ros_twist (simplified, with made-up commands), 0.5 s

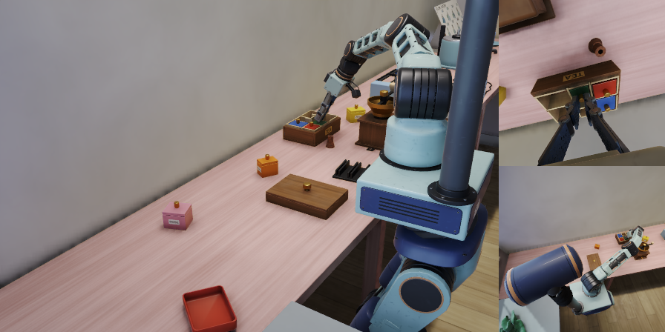R 521 -583 859, 46 -4 -89, 6 100 -1, 12. Base. Camera -217 1052 1504, 49 -76 -43, -85 -53 -3

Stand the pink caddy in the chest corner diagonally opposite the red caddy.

twist: {linear: {x: 0.000, y: 0.000, z: 0.018}, angular: {x: 0.00, y: 0.00, z: 0.00}}
gripper: {position: 0.027}
cmd_vel: {linear: {x: 0.000, y: 0.000}, angular: {z: 0.000}}
